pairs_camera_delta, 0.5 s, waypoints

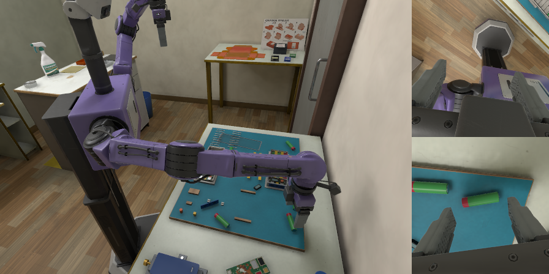R 290 248 736, 5 81 59, 0 59 -81, 74. L -186 -418 974, 5 81 59, 19 57 -80, 94. Base. Camera 723, -5 -81 -59

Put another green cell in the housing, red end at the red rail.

R: position x=+1 y=+27 z=+20 rotation rx=+0.0 ry=+0.1 rz=+0.0 | L: position x=+0 y=+0 z=+0 | base forward=+0 left=+0 turn_left=+0.0
